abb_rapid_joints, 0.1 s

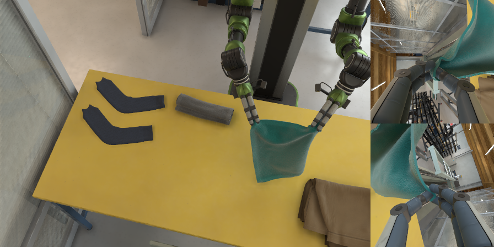R joints -3 8 105 27 -84 -10, 665 -84 1182, 86 45 -25, 37 -19 91, 0, tips 0 -7 146, 12 3 147, -12 1 147. L joints -1 12 113 15 -93 -20, 679 124 1251, 86 -43 -26, -23 11 -97, 0, tips 0 8 146, 12 -3 147, -12 -3 147. Torso joints 828. Base. Camera 1324 -147 2328, -45 -14 -88, -23 97 -3
T_ROB_R: MoveAbsJ [-3.1,7.7,105.3,26.6,-83.8,-9.7], vmax, fine, tool0;
T_ROB_R: g_MoveTo 0.0;
T_ROB_R: Set_thumb [0.0,-6.7,145.5];
T_ROB_R: Set_index [11.5,2.8,146.9];
T_ROB_R: Set_middle [-11.5,1.5,147.0];
T_ROB_L: MoveAbsJ [-1.1,12.4,112.6,14.5,-92.5,-20.2], vmax, fine, tool0;
T_ROB_L: g_MoveTo 0.0;
T_ROB_L: Set_thumb [0.0,7.8,145.8];
T_ROB_L: Set_index [11.5,-3.0,146.6];
T_ROB_L: Set_middle [-11.5,-3.3,147.4];
Set_torso [828.4];
Set_base [0.0,0.0,0.0];

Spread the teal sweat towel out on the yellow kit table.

T_ROB_R: MoveAbsJ [-3.4,10.1,106.6,19.4,-87.0,-12.8], vmax, fine, tool0;
T_ROB_R: Set_thumb [0.0,14.7,133.8];
T_ROB_R: Set_index [11.5,-14.4,137.9];
T_ROB_R: Set_middle [-11.5,-15.9,138.0];
T_ROB_L: MoveAbsJ [-1.4,12.6,110.6,13.2,-91.8,-19.9], vmax, fine, tool0;
T_ROB_L: Set_thumb [0.0,-14.8,133.5];
T_ROB_L: Set_index [11.5,14.2,137.6];
T_ROB_L: Set_middle [-11.5,14.8,138.1];
Set_base [0.1,-0.2,0.0];
